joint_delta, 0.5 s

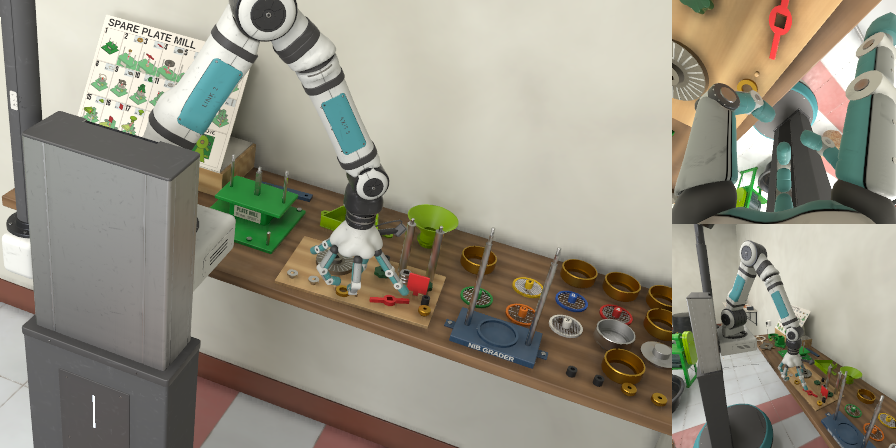R joints 55 20 130 0 30 136, 283 -322 85, 0 0 -100, -98 19 0, 42, tips 0 -30 132, 110 -36 132, 17 23 132, -17 23 132, -110 -36 132. Torso joints 703. Base. Camera -1106 -655 1119, 82 22 -53, 34 -93 13

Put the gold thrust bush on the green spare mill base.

R427536474497487447501t500499500i503499497m500500500r500500500l497499497
